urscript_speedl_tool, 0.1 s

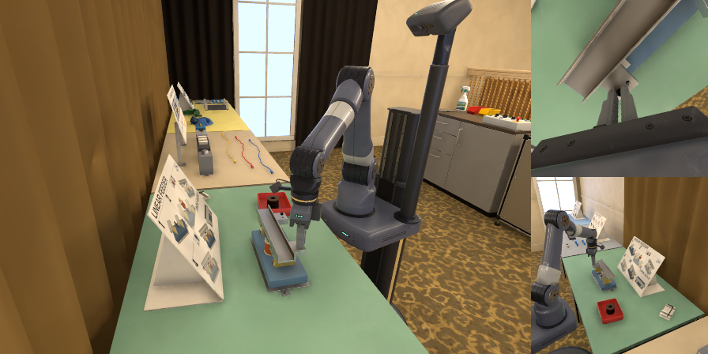R 102 465 689, 0 100 0, 28 0 96, 8. Base. Camera 586, 1 38 93, 100 -2 0

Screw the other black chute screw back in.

speedl(in_tool([0.000, 0.000, 0.000, -0.02, 0.01, 2.10]), a=5)
rq_move(255)
set_base([0.000, 0.000, 0.00])
